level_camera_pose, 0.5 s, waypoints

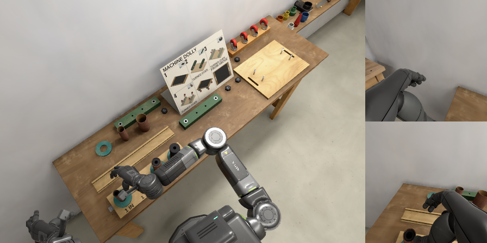R -300 1029 246, -52 83 -19, -50 -12 86, 60, tips 15 10 125, 24 84 126, 6 84 125, -10 41 62, -22 41 54. L -469 888 105, -15 82 55, 98 17 2, 96, tips 15 12 123, 21 -106 124, 4 -106 125, -13 -107 122, -28 -104 102. Base. Camera 1200, -2 89 46, 100 3 0
R425757311448583481450488586060t500500500i500500500m500500500r500500500l500500500 L383722276485582555598517502096t500500500i500500500m500500500r500500500l500500500 B500500500

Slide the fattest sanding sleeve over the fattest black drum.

R439755358443582490462485591078t500491500i500509500m500510500r500500503l501498505 L383722277485582555598517502096
